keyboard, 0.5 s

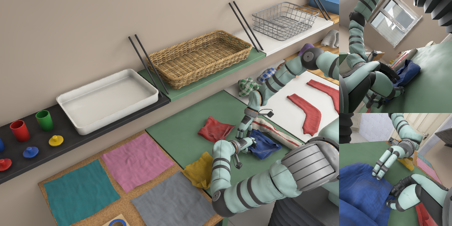R 315 1012 989, 10 98 -14, -83 1 -55, 18, tips 13 24 105, 18 55 105, 4 55 105. L 330 1008 921, 44 84 31, -68 54 -49, 19, tips 13 -24 104, 18 -56 105, 4 -56 105. Base. Camera 1028, -3 65 76, 100 4 0

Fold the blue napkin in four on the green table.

R> a3 r15 w9 z10 thumb 0 -5 0 index 0 5 0 middle 0 5 0 L> a1 r7 s1 k4 j5 z34 thumb 1 21 -2 index 0 -11 0 middle 0 -11 0
